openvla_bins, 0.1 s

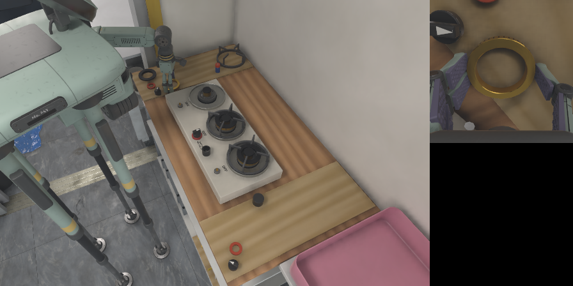R -208 -282 1410, 1 61 79, 11 -79 61, 82. Base. Camera 1763, -1 -61 -79

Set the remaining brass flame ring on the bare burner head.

128 125 124 128 128 128 154 128 128 128
